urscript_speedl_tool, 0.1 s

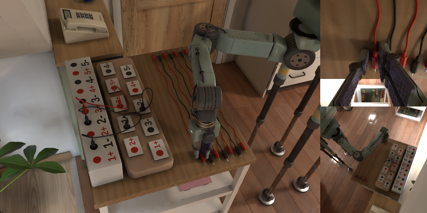R 171 900 595, 3 100 -9, 95 0 31, 18. Base. Camera 920, 3 75 66, 100 -4 0

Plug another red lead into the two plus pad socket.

speedl(in_tool([0.000, 0.000, 0.000, 0.00, 0.00, 0.00]), a=5)
rq_move(217)
set_base([0.000, 0.000, 0.00])
